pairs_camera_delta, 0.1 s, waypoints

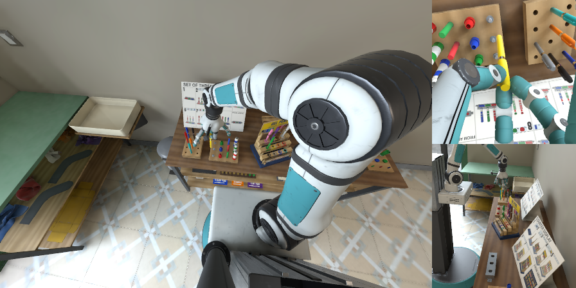R -26 -48 739, -9 48 87, -37 -83 42, 7, tips 0 -10 145, 92 -30 144, 8 10 146, -7 10 146, -89 -29 145. Base. Camera 843, 0 -51 -86

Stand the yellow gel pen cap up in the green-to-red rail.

position x=+127 y=-32 z=-46 rotation rx=-0.4 ry=+0.8 rz=-0.4 grip=-7 thumb thumb_x=+0 thumb_y=+8 thumb_z=-5 index index_x=-4 index_y=+1 index_z=+1 middle middle_x=-4 middle_y=-5 middle_z=-3 ring ring_x=+5 ring_y=-6 ring_z=-4 little little_x=+0 little_y=+0 little_z=+0 | base forward=+0 left=+0 turn_left=+0.0
